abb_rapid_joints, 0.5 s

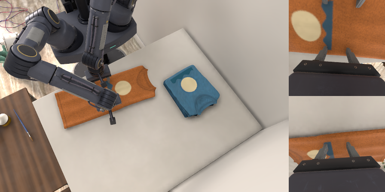R joints 6 57 28 86 -40 69 -133, 468 -93 858, -26 3 -97, -10 -99 0, 62. L joints -52 54 -11 105 -9 36 47, 342 -79 856, 0 0 -100, -10 -99 0, 62. Torso joints 520. Base. Camera 853 -122 1880, -32 18 -93, 46 89 2
T_ROB_R: MoveAbsJ [6.2,56.8,28.3,86.2,-40.0,68.6,-132.8], vmax, fine, tool0;
T_ROB_R: g_MoveTo 62.3;
T_ROB_L: MoveAbsJ [-52.1,53.9,-10.9,105.2,-9.4,36.0,46.9], vmax, fine, tool0;
T_ROB_L: g_MoveTo 61.9;
Set_torso [520.5];
Set_base [0.0,0.0,0.0];

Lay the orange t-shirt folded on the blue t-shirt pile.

T_ROB_R: MoveAbsJ [6.3,57.1,28.1,86.3,-40.1,68.2,-132.8], vmax, fine, tool0;
T_ROB_L: MoveAbsJ [-51.9,54.3,-10.9,105.2,-9.4,35.5,46.8], vmax, fine, tool0;
Set_base [-0.1,0.0,0.0];
